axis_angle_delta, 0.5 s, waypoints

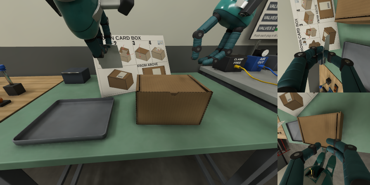R 508 -158 205, -2 44 -90, 3 -90 -44, 14, tips 0 -16 146, 12 14 146, -12 15 146. L 493 112 235, 83 7 -55, -55 -4 -83, 0, tips 0 6 144, 12 -7 145, -12 -5 146. Base. Head 3 29. Camera 199 4 255, 88 4 -48, 5 -100 0

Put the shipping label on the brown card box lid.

right position: 0.1 0.0 0.2; rotation: 0.08 -0.99 -0.09 0.2; thumb: 0.0 0.0 -0.1; index: 0.0 0.0 0.0; middle: 0.0 0.0 0.0
left position: 1.9 -19.5 -0.9; rotation: -0.03 -0.87 -0.50 3.2; thumb: 0.0 -1.0 -0.5; index: 0.0 1.1 -0.5; middle: 0.0 1.3 -0.6
base: 0.0 0.0 0.0
